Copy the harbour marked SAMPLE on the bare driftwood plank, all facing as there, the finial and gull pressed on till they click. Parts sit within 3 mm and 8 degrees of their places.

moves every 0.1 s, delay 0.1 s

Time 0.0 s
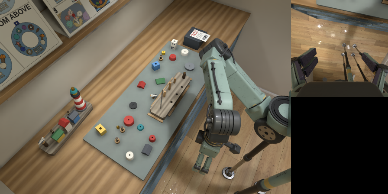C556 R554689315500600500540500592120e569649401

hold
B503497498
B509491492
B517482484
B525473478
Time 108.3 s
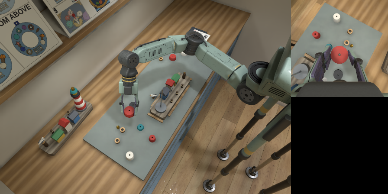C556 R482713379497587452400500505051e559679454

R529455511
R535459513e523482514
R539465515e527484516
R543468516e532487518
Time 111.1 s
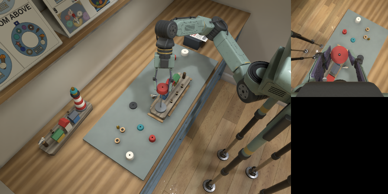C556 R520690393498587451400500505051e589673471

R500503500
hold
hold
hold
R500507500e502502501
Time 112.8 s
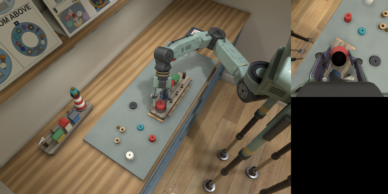C556 R520725393498587451400500505051e593691475

R500501500
hold
hold
hold
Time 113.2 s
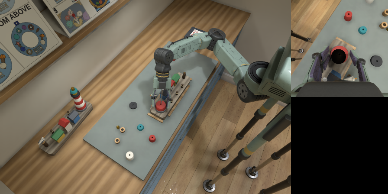C556 R520727393498587451400500505061e594692475

R500494503
R500487507
R501478512e504487502
R501470516500500500504e507482502
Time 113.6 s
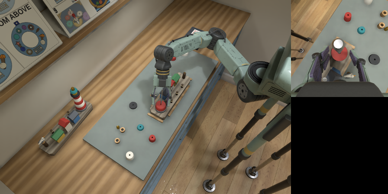C556 R520723396498587451400500505061e594691475

R502462521
R504457525
R506458530e512481502
R509462535
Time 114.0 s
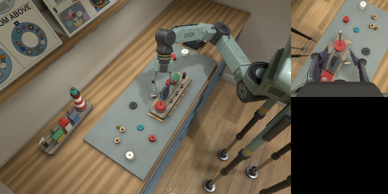C556 R522706405497587451400500505065e597684476

R513473541
R517484547e526500505
R520498550e529504505
R521508548e530507504
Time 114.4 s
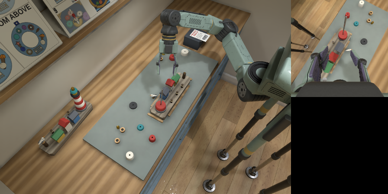C556 R528695424497587451400500505065e606680477

R521515547e536502503
R522516547e535496501
R523516547e534490499
R522517547e529493498
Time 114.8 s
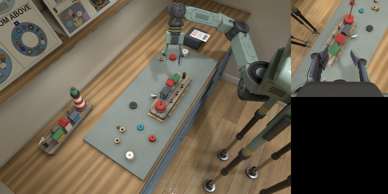C556 R537701444497587451400500505065e621681479

R521517547e526491497
R521516546e521493497
R522516547e519489496
R523517548e517492496
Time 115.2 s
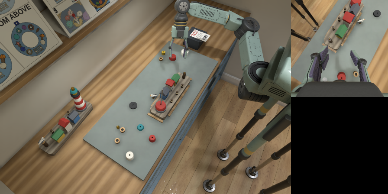C556 R546708465497587451400500505065e633678478

R522516547e512489496
R521516546e506493498
R521516546e502495499
R521518546e500495499
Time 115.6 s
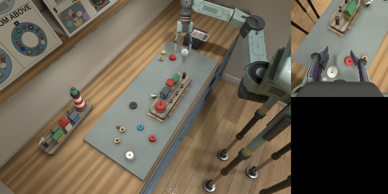C556 R556715485497587450400500505065e638675476

R519521541e496500501
R515524533
R508523519
R502519507
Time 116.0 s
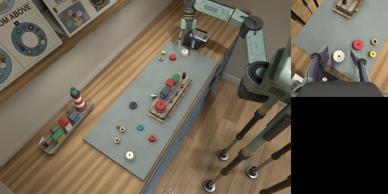C556 R564725502497587450400500505065e637676477

R499510501
hold
R500500500501500500500
hold
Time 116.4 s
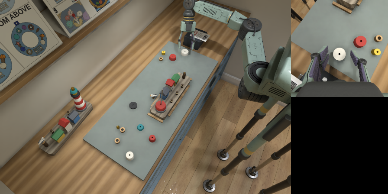C556 R564729503498587451400500505065e636679477

hold
R500504499
R500508499
R500514499
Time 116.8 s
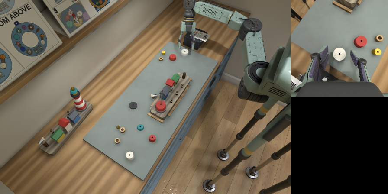C556 R564730502498587452400500505065e637679477

R499517500e499505501
R499516500
R500510500
R501505500
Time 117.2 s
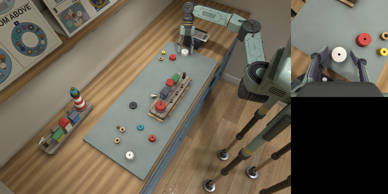C556 R564736502498587451400500505065e637681477

R500502500
hold
R500500500500500500471
hold
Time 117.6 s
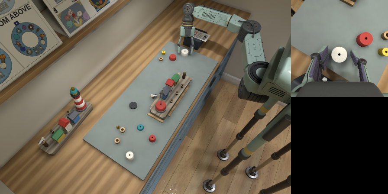C556 R564737502497587451400500505065e637682477

hold
hold
hold
hold
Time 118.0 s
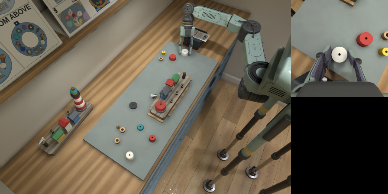C556 R564737502497587451400500505047e637682477

hold
hold
hold
hold
